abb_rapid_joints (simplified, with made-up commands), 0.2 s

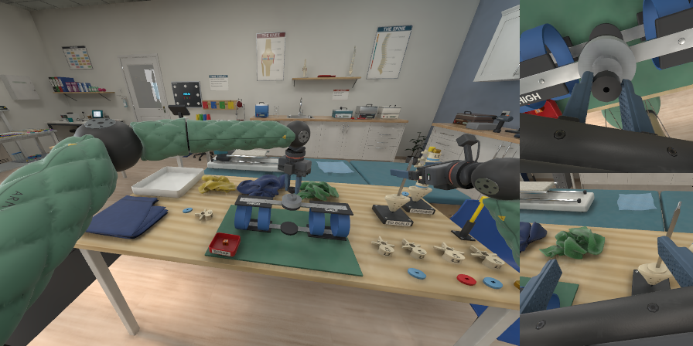R joints -11 52 55 138 -127 76 11, 523 -647 315, 93 -20 -29, -16 -97 17, 110. L joints 106 -1 -94 85 -74 87 31, 678 -302 208, -1 0 -100, -81 -59 0, 30. Torso joints 522. Base. Camera 149 -32 536, 88 -24 -41, -26 -97 0
T_ROB_R: MoveAbsJ [-11.4,51.9,55.2,137.9,-127.5,76.3,11.4], v10, fine, tool0;
T_ROB_R: g_MoveTo 110.0;
T_ROB_L: MoveAbsJ [105.9,-0.7,-94.1,85.1,-73.8,87.1,31.0], v10, fine, tool0;
T_ROB_L: g_MoveTo 30.5;
Set_torso [522.2];
Set_base [0.0,0.0,0.0];

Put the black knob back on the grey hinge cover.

T_ROB_L: MoveAbsJ [105.7,-0.8,-94.3,85.0,-74.2,86.8,30.7], v20, fine, tool0;
T_ROB_L: g_MoveTo 26.5;
